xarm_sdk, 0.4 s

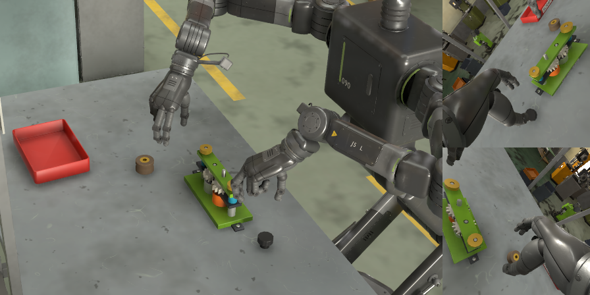R 495 -134 135, -1 0 -100, 82 58 -1, 78, tips 15 0 124, 24 93 125, 6 93 126, -10 40 65, -22 40 58. L 412 149 123, 0 0 -100, -91 42 0, 64, tips 15 -7 124, 24 -86 126, 6 -86 125, -10 -40 65, -22 -40 58. Base. Camera 1080 1219 1106, -39 -73 -57, -90 43 6
right.set_servo_cartesian([494.9, -133.9, 134.8, -179.6, -0.1, 125.3])
right.set_gripper_position(691)
right.move_thumb(14.7, 0.4, 124.1)
right.move_index(23.6, 93.5, 125.3)
right.move_middle(5.9, 93.4, 125.5)
right.move_ring(-10.1, 40.4, 64.7)
right.move_little(-22.0, 39.7, 58.0)
left.set_servo_cartesian([412.2, 149.4, 123.2, -179.9, 0.0, -114.8])
left.set_gripper_position(571)
left.move_thumb(15.5, -6.8, 124.4)
left.move_index(23.8, -86.2, 125.9)
left.move_middle(6.0, -86.3, 125.4)
left.move_ring(-9.5, -40.4, 64.9)
left.move_little(-21.6, -39.8, 58.3)
base.move(0.0, 0.0, 0.0)

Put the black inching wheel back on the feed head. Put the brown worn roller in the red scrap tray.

right.set_servo_cartesian([545.6, -176.7, 87.6, -179.6, 0.1, 114.7])
right.move_thumb(14.8, 0.1, 124.1)
right.move_index(23.4, 93.6, 125.1)
right.move_middle(5.8, 94.0, 125.2)
right.move_ring(-10.1, 40.5, 65.8)
right.move_little(-21.2, 39.2, 59.3)
left.set_servo_cartesian([404.2, 180.7, 58.4, -180.0, 0.0, -115.4])
left.move_thumb(15.7, -6.6, 124.4)
left.move_index(23.8, -86.4, 125.9)
left.move_middle(6.0, -86.5, 125.4)
left.move_ring(-9.6, -40.5, 66.0)
left.move_little(-21.6, -38.8, 59.4)
base.move(-0.1, -0.2, 0.0)
